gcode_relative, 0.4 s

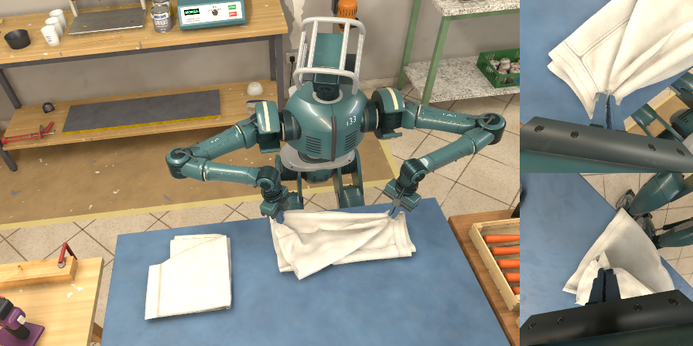R 297 -206 96, 3 16 -99, -79 60 7, 2. L 320 183 82, 1 -16 -99, -79 -61 9, 4. Base. Camera 1229 -295 1289, -70 2 -72, 10 99 -6

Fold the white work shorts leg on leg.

T1 G91 G1 X-4.2 Y-1.2 Z-18.5 A-0.4 B3.2 C-16.0 S0.0
T2 G91 G1 X-3.6 Y1.2 Z-14.6 A0.2 B3.4 C15.5 S0.0
